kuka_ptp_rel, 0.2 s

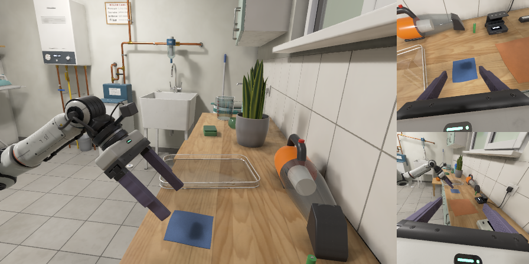R joints 16 41 0 134 -86 66 -25, 401 -82 233, 33 90 -27, 94 -34 4, 128. L joints -9 42 31 122 -128 79 0, 470 458 71, 71 -3 -71, -4 -100 0, 100. Torso joints 374. Camera 581 42 359, -12 95 -30, 99 13 3

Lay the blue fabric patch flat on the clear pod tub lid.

L: PTP_REL {A1 -0.01, A2 -0.04, A3 -0.12, A4 -0.04, A5 -0.16, A6 -0.10, A7 0.04}
L: GRIP(65.8)
